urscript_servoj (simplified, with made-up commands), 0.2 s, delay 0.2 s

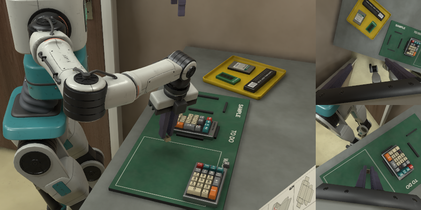R joints 86 76 -93 117 -80 79 -71, 358 -294 876, -9 23 -97, 94 35 -1, 14. L joints 115 35 -92 86 -70 104 -127, 480 180 1100, 0 0 -100, 0 -100 0, 128. Torso joints 345. Base. Camera 182 -1251 1580, 13 84 -53, 99 -15 1
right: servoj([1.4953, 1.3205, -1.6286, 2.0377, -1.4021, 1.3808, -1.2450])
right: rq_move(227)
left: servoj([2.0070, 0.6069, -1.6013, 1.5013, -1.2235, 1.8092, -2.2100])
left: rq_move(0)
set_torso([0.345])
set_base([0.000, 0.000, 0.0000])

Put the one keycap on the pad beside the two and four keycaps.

right: servoj([1.5092, 1.2680, -1.6460, 2.1490, -1.5778, 1.2228, -0.3375])
right: rq_move(239)
left: servoj([2.0105, 0.6046, -1.5996, 1.4964, -1.2210, 1.8136, -2.2116])
set_torso([0.342])
set_base([0.000, 0.000, 0.0003])
